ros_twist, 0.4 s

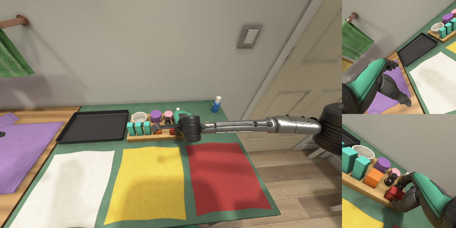R 508 -69 841, 20 3 -98, 98 -2 20, 37, tips 15 21 125, 24 72 126, 6 72 126, -10 41 63, -22 40 58. L 330 432 1010, -1 1 -100, -100 0 1, 96, tips 15 12 123, 21 -106 124, 4 -106 125, -13 -107 122, -28 -104 102. Base. Head -5 36. Camera 149 -8 1283, 71 -7 -70, -9 -100 1

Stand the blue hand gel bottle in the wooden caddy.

right_twist: {linear: {x: 0.000, y: 0.000, z: 0.012}, angular: {x: 0.00, y: 0.00, z: 0.00}}
right_gripper: {position: 0.037}
right_thumb: {thumb_x: 0.000, thumb_y: 0.000, thumb_z: 0.000}
right_index: {index_x: 0.000, index_y: 0.000, index_z: 0.000}
right_middle: {middle_x: 0.000, middle_y: 0.000, middle_z: 0.000}
right_ring: {ring_x: 0.000, ring_y: 0.000, ring_z: 0.004}
right_little: {little_x: 0.000, little_y: 0.000, little_z: 0.000}
left_twist: {linear: {x: 0.000, y: 0.000, z: 0.000}, angular: {x: 0.00, y: 0.00, z: 0.00}}
left_gripper: {position: 0.096}
left_thumb: {thumb_x: 0.000, thumb_y: 0.000, thumb_z: 0.000}
left_index: {index_x: 0.000, index_y: 0.000, index_z: 0.000}
left_middle: {middle_x: 0.000, middle_y: 0.000, middle_z: 0.000}
left_ring: {ring_x: 0.000, ring_y: 0.000, ring_z: 0.000}
left_little: {little_x: 0.000, little_y: 0.000, little_z: 0.000}
cmd_vel: {linear: {x: 0.000, y: 0.000}, angular: {z: 0.000}}
head: {pan: 0.00, tilt: 0.00}
